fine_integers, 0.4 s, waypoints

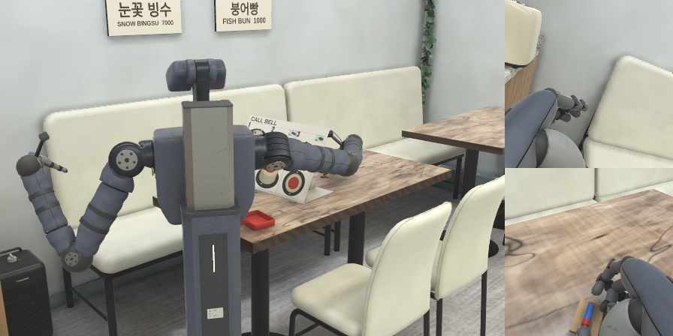R 615 -580 23, 19 50 -85, 93 -36 -1, 25, tips 16 19 107, 16 74 108, 6 43 74, -10 40 66, -22 39 60. L 343 491 195, 73 -51 -45, -64 -74 -19, 96, tips 15 12 123, 21 -106 124, 4 -106 125, -13 -107 122, -28 -104 102. Base. Camera -1554 152 713, 94 -18 -28, -19 -98 -1
61491,-57964,2330,-22614,-15550,-6497,2483,1641,1903,10691,1645,7429,10767,619,4345,7410,-982,4035,6593,-2167,3923,5970,34323,49141,19550,23051,-10143,15131,9600,1501,1196,12309,2111,-10563,12425,400,-10617,12531,-1256,-10691,12154,-2815,-10436,10223,0,0,0

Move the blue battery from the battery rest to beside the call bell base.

61799,-57931,651,-22641,-15554,-6508,2530,1635,1898,10691,1644,7443,10772,620,4346,7421,-983,4035,6599,-2150,3926,5978,34339,49142,19541,23047,-10144,15139,9600,1500,1195,12310,2111,-10562,12425,400,-10616,12531,-1257,-10691,12154,-2815,-10435,10223,9,0,-4
